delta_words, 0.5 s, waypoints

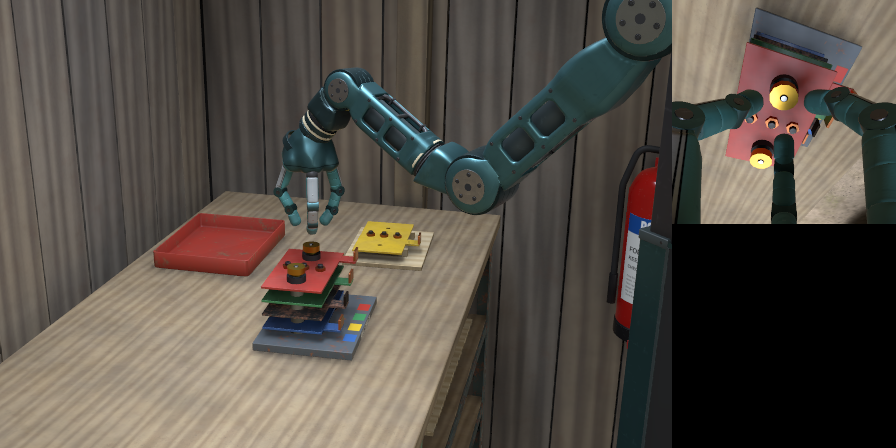R -45 530 1485, 0 100 0, 91 0 -42, 39, tips 0 -28 153, 24 14 153, -24 14 153. Base. Camera 1555, 0 34 94, 100 0 0

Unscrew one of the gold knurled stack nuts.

R right 1 down 45 near 3 ccw 1 tipright 1 open 1t500500500i501500500m500500500 B500500500
